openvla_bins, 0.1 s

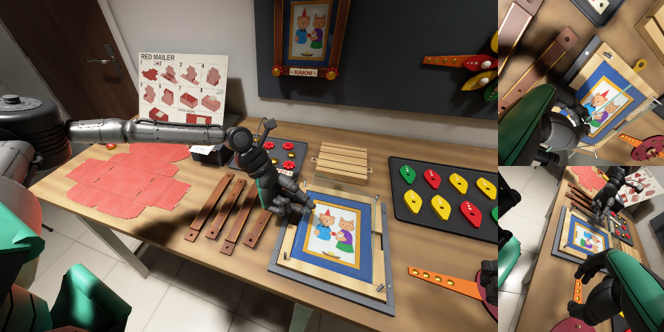R 370 189 289, 7 74 67, -77 -39 51, 35, tips 15 22 124, 24 72 125, 7 72 125, -10 40 66, -21 39 60. L 135 91 485, 84 50 -23, 12 -57 -81, 0, tips 16 -40 123, 25 -52 125, 7 -52 125, -10 -43 56, -22 -41 51. Base. Head 30 35. Camera 481, -7 -74 -67

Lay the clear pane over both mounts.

128 128 128 128 128 128 94 128 128 128 128 128 128 128 128 128 128 128 128 128 128 128 128 129 128 126 124 131 0 128 128 128 128 128 128 128 128 128 128 128 128 128 128 128 128 128 128 128 128
